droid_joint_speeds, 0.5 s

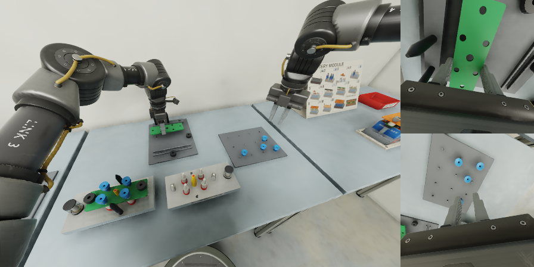R joints 132 27 -127 93 -73 35 8, 551 -280 1043, 0 0 -100, -63 -78 0, 24. L joints 109 8 -130 61 -69 35 -109, 649 204 904, -4 4 -100, -94 -33 2, 55. Torso joints 651. Base. Head 1 43. Camera 134 2 1352, 73 1 -68, 2 -100 0

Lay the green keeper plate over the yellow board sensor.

[0.00, 0.00, 0.00, -0.01, 0.00, 0.00, -0.01, 0.79, 0.21, 0.24, 0.45, 0.97, -0.12, -0.31, 0.66, 0.59, 0.000, 0.000, 0.000, 0.000, 0.00, 0.00]
